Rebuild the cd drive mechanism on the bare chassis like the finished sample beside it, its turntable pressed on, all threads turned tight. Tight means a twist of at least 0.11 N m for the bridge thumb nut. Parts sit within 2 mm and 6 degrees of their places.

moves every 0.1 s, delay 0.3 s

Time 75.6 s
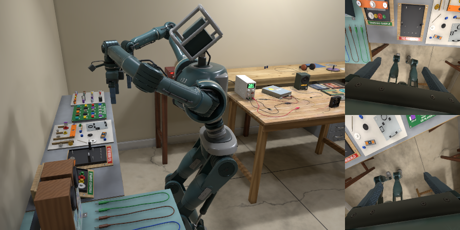C524 R440625631501600500492500600110e496556678 L437608535500600500493500600110e479567473

hold
L503502497
L508505491
L514509485
L519511481
L522514477
L525516474
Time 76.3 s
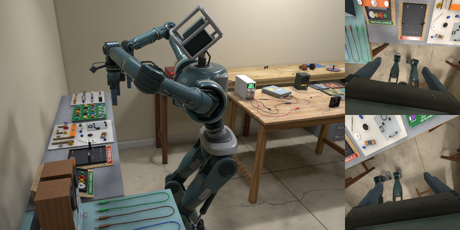C524 R440625632501600500492500600110e496556678 L440609532500600500493500600110e480567471

L528517472
L530518470e529515470
L530519469500500499500e533517470
L530519468e534520472
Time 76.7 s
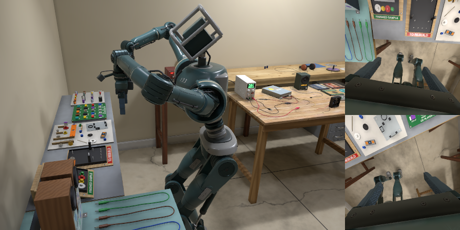C524 R440625632501600500492500600110e496556678 L450616521499600500493500600110e488572460

L530518469
L528517471
L525516474
L523514477
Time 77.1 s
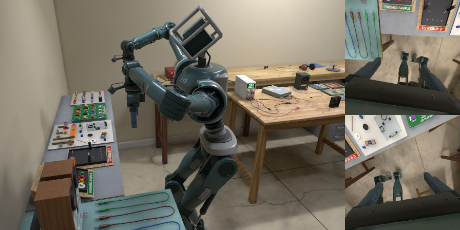C524 R440625631501600500492500600110e496556678 L463624508500600500493500600110e502580447

L519511481
L515509485
L509506490
hold
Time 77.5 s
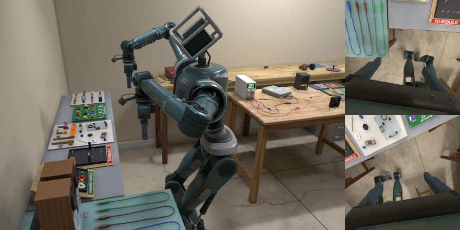C524 R440625631501600500492500600110e496555678 L473631496500600500493500600110e517591438

hold
hold
L500500500
hold
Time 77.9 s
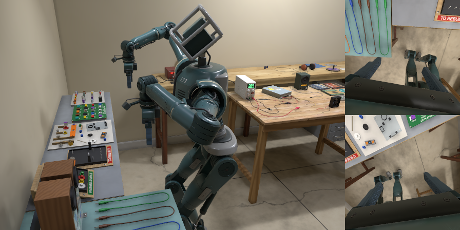C524 R440625631501600500492500600110e496555678 L477633493500600500493500600110e523595436

R500500501
R500499503500501500500
R501498507500503501500
R502497510500504501500
R502496513500505501500e511500505
R502495516500506501500e514500506
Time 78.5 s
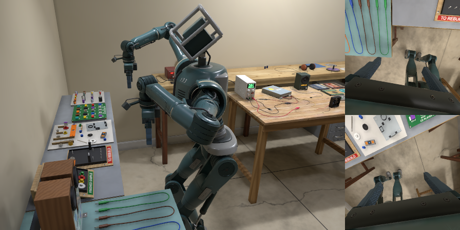C524 R440625632501600500493500600110e497556679 L477633493500600500493500600110e523595436

R504495518500507502500e516502509
R505495521499508502500e518504511
R506495522498509502500e519505511
R508496523498509501500e520507512
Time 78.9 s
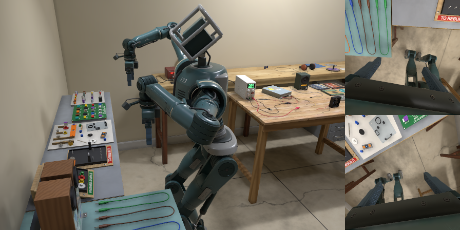C524 R441624638499600500500500600110e501556681 L477633493500600500493500600110e523595436

R509497523498510501500e521509512
R510499523497510501500e522511513
R511501521497510501500e522514514
R512503520496510501500e521517514
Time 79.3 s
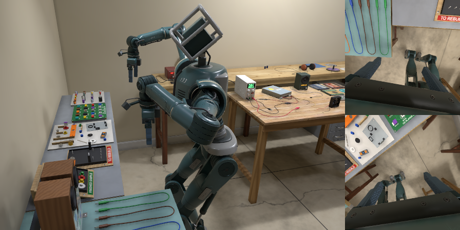C524 R443621647496600498513503599110e510559687 L477633493500600500493500600110e523595436

R512504518495510500500
R512506515494509500500
R511509511493508499500e516525513
R511511507493507499500e512527512
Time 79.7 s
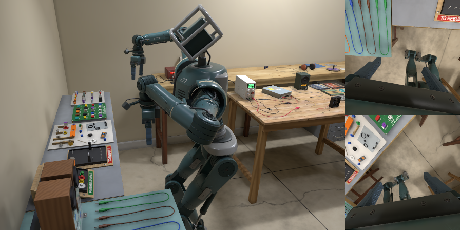C524 R448622657493600493528508596110e520565693 L477633493500600500493500600110e523595436

R509512503493506499500e509528511
R508513498493504498500e505529510
R507513494493503498500e501531509
R504513491493501498500e498530508
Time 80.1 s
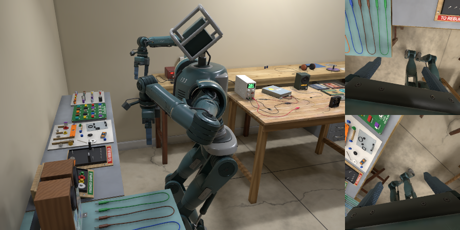C524 R453625662493598484540518590110e527576698 L477633493500600500493500600110e523595436

R502512487494500498500e492528506
R501511484495499498500e489528505
R500510481496497498500e486526504
R500508480497496498500e483521502
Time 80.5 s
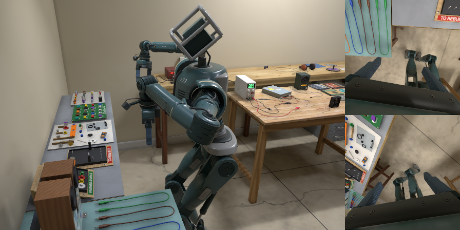C524 R456631660494596473545527585110e528589702 L477633493500600500493500600110e523595436

R499506479498495498500e481517501
R498504479499494498500
R498503479501494499500
R498502480502494500500e476509497
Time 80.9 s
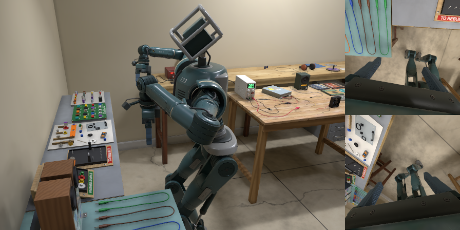C524 R456635652498594467543531585110e522600704 L477633493500600500493500600110e523595436

R499500481503494500500
R499499482504494500500
R499499484505494500500
R498498487506494501500e476499494
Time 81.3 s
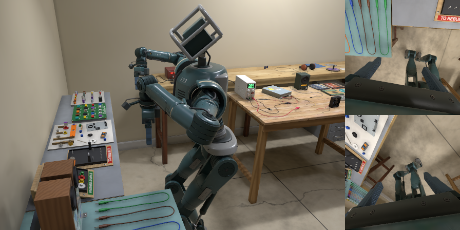C524 R455636643502595468535530589110e512605703 L477633493500600500493500600110e523595436

R499497489507495501500e487472496 Le501501500
R499495491507496501500e489469495
R500495492508496502500e488474494
R499496494509496502500e487481494
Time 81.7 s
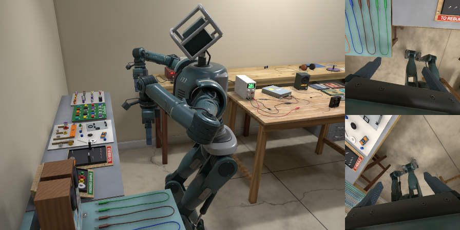C524 R455636636505597475527523594110e501608700 L477633493500600500493500600110e523595436

R499496496508497502500e488488494
R499496498506498502500e491489494
R500496499506499502500e494489496
R500497499505499501500e494491496
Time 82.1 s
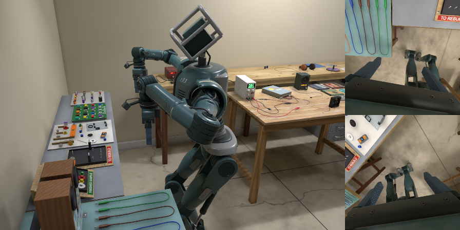C524 R454634633504599487521512597110e496598698 L477633493500600500493500600110e523595436

R499498499504499501500
R499498500504499501500
R500498500e498495498
R500499500501500501500e501494499
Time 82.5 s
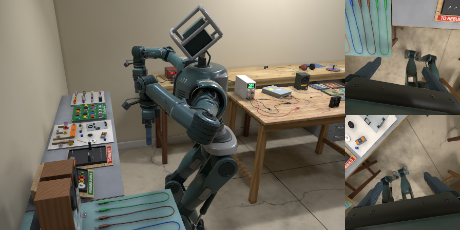C524 R454633632501600496518504598110e493594696 L477633493500600500493500600110e523595436

Re502496500
hold
hold
hold
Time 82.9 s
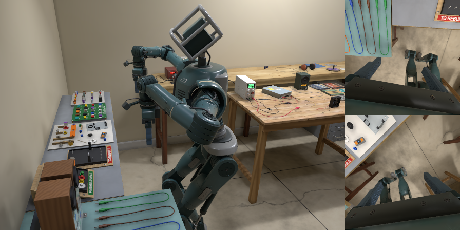C524 R454632632500600500518500598110e492592695 L477633493500600500493500600110e523595436

B503498505
B510495516
B520490532
B529485547
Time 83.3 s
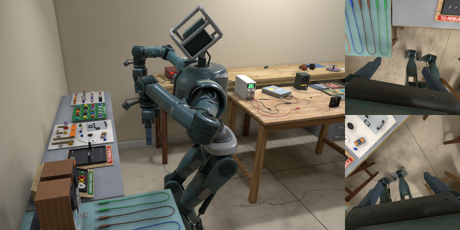C524 R454632632500600500518500598110e492592695 L477633493500600500493500600110e523595436

B536482558
B541480565
B544479569
B544479569
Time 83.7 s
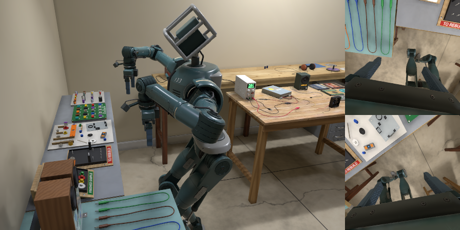C524 R437632626500600499507501600110e473592694 L476633490500600500482500598110e527595438

B540481564
B534483556
R501499500 B527487544
B518491529
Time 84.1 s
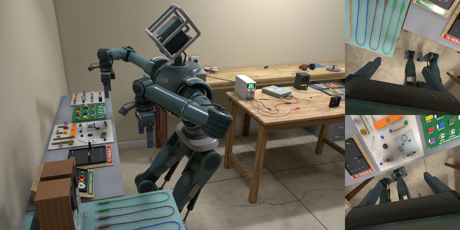C524 R408632610500600499486501599110e430592684 L473633485500600500462500592110e535595445

B508496513
hold
hold
hold
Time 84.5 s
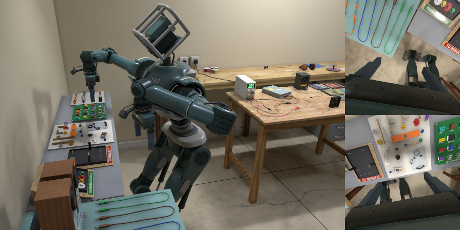C524 R393632598500600500474500597110e402592672 L473633482500600500451500587110e539595450

hold
hold
hold
R496507498
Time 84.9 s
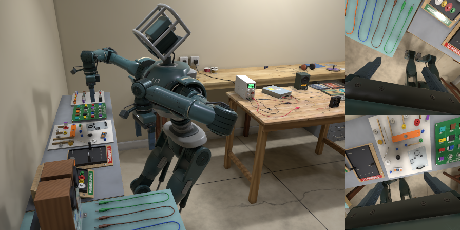C524 R394632598500600499474501597110e402592671 L473633482500600500451500587110e540595450

R490517496
R485533494
R481546491500500500460
R478553490500500500460
R477554490501501500460e489511487
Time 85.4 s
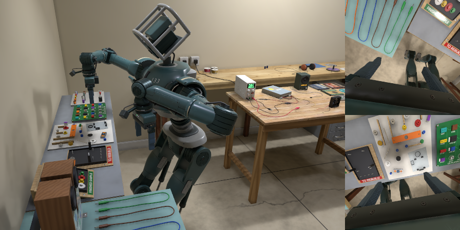C524 R392636597500600500474501597110e401593671 L473633482500600500451500587110e539595450

R478554491500501501460e489512484
R479553491500500501460e489513484
R482546492500500500460e490513485
R486537494500500500460e492511486
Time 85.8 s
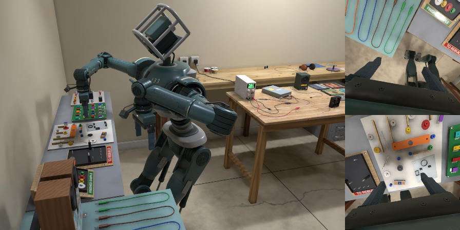C524 R383657593501600500475500597089e397598666 L473633482500600500451500587110e539595450

R492526496500500501461
R497516498
R499507500
R500503500
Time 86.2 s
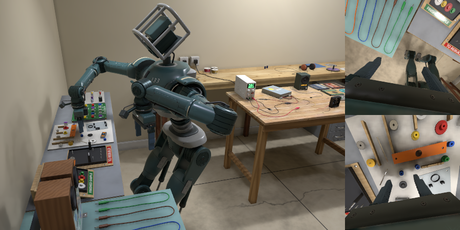C524 R375678590501600501475500597053e392603660 L473633482500600500451500587110e539595450

R500501500
hold
hold
hold
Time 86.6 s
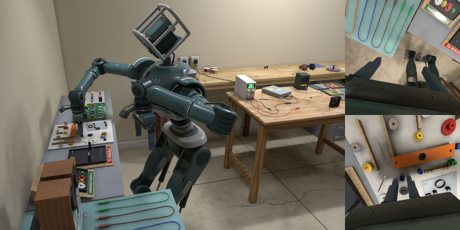C524 R374682589500600501475499597023e392605658 L473633482500600500451500587110e539595450

hold
R500503500
R501507500
R501509500
R501508499
R500505500
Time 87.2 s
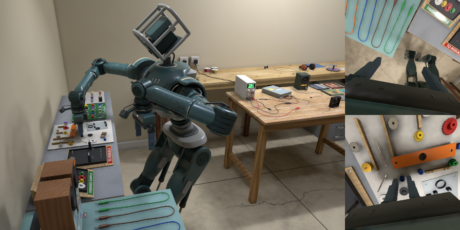C524 R374683589500600501475499597023e392605658 L473633482500600500451500587110e539595450

R500503500
hold
R500500500
R500499500500500500486
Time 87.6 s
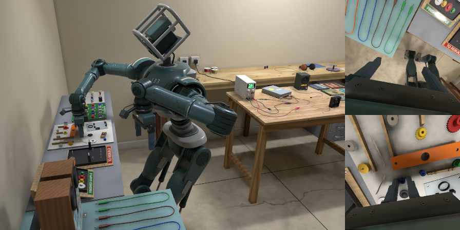C524 R375686589500600501475499597023e391606658 L473633482500600500451500587110e539595450

hold
hold
hold
hold
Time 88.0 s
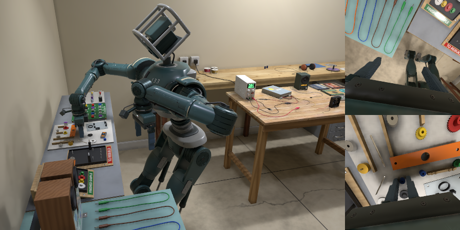C524 R375686589500600501475499597017e391607658 L473633482500600500451500587110e539595450

hold
R500493497
R501486490
R503485472
R505489455
R506491443e484495450
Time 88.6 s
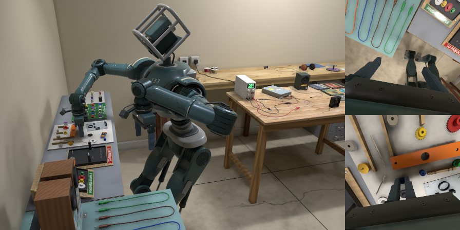C524 R375685589500600501475499597013e391606658 L473633482500600500451500587110e539595450

R507492438499500500500e487495445
R507492436
R507492436
R507494437
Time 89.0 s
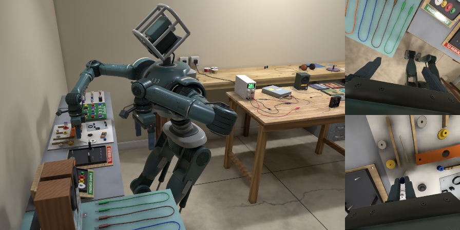C524 R376680571501600501475499597013e386604642 L473633482500600500451500587110e539595450

R507495438
R507497446
R505500456
R503505472
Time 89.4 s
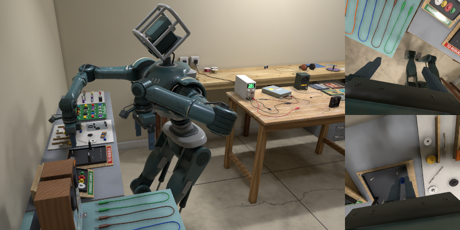C524 R379676543501600500475500597013e384604616 L473633482500600500451500587110e539595450

R501509486
R500507496499501500500
R500503499
hold
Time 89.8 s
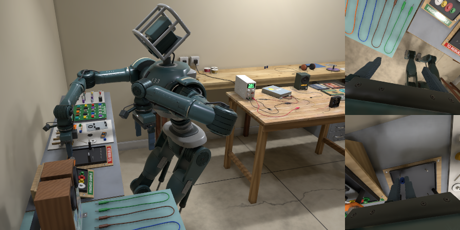C524 R382676524501600501475500597013e388607597 L473633482500600500451500587110e539595450

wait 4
R500501501
hold
R500502501
R500504501
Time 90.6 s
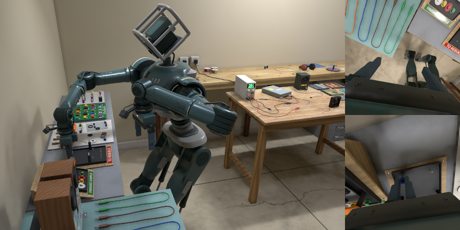C524 R382678523501600500476501597013e388608596 L473633482500600500451500587110e539595450

R500505500
R500505500
R500505500
R500506500
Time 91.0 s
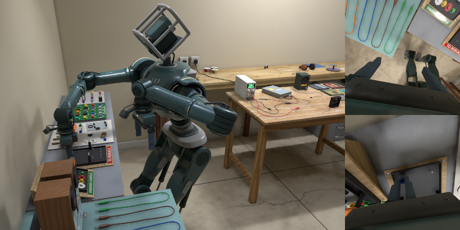C524 R382679523501600500476501597013e388608596 L473633482500600500451500587110e539595450

R500506500
R500505500
R500504500
R500505500
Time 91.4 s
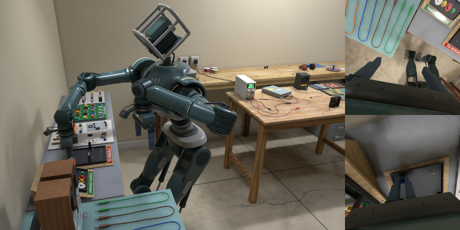C524 R382682523501600500476501597013e388610596 L473633482500600500451500587110e539595450

R500505500
R500505500
R500504500
hold
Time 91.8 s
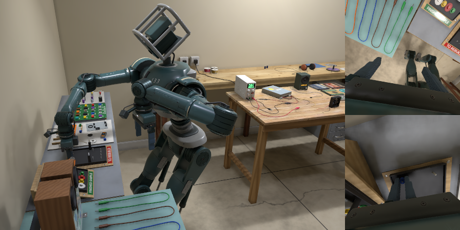C524 R382684523501600500476501597013e389611596 L473633482500600500451500587110e539595450

hold
R500501500500500500510
R500501500500500500507
hold
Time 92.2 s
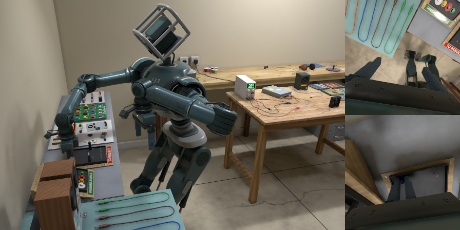C524 R382685523501600500476501597013e389612596 L473633482500600500451500587110e539595450

hold
R500498500
R500491501
R502483503500501500500
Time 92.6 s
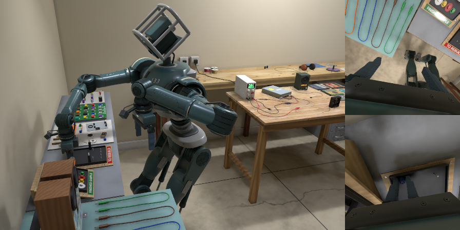C524 R382686523501600500476501597020e389612596 L473633482500600500451500587110e539595450

R507478514500505500500
R512476526500509500504e491480527 Le499500500
R517477538500513500500
R522479545500516500500
